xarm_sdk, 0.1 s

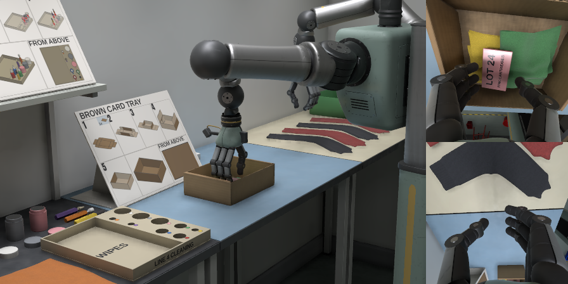R 551 -222 165, 0 0 -100, -98 -22 -1, 30, tips 0 -24 145, 23 23 147, 0 23 146, -23 23 147. L 349 338 65, -1 0 -100, 19 -98 0, 66, tips 0 43 145, 23 -41 146, 0 -41 146, -23 -41 147. Base. Camera -1010 1658 646, 71 -65 -25, -68 -74 -1
right.set_servo_cartesian([550.6, -222.1, 165.1, -179.7, 0.1, -77.4])
right.set_gripper_position(202)
right.move_thumb(0.0, -24.5, 145.2)
right.move_index(23.0, 23.0, 146.5)
right.move_middle(0.0, 23.1, 146.5)
right.move_ring(-23.0, 23.1, 146.6)
left.set_servo_cartesian([348.7, 338.4, 64.8, 179.9, 0.5, 10.7])
left.set_gripper_position(446)
left.move_thumb(0.0, 42.9, 145.0)
left.move_index(23.0, -40.9, 146.4)
left.move_middle(0.0, -40.9, 146.3)
left.move_ring(-23.0, -40.6, 146.7)
base.move(0.0, 0.0, 0.0)

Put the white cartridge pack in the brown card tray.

right.set_servo_cartesian([550.5, -222.1, 165.1, -179.7, 0.2, -77.4])
right.set_gripper_position(203)
right.move_thumb(0.0, -24.3, 145.1)
right.move_index(23.0, 23.4, 146.4)
right.move_middle(0.0, 22.4, 146.4)
right.move_ring(-23.0, 22.4, 146.5)
left.set_servo_cartesian([354.1, 332.0, 90.7, 177.4, 0.7, 13.6])
left.move_thumb(0.0, 43.2, 145.1)
left.move_index(23.0, -41.5, 146.3)
left.move_middle(0.0, -41.3, 146.3)
left.move_ring(-23.0, -40.8, 146.8)
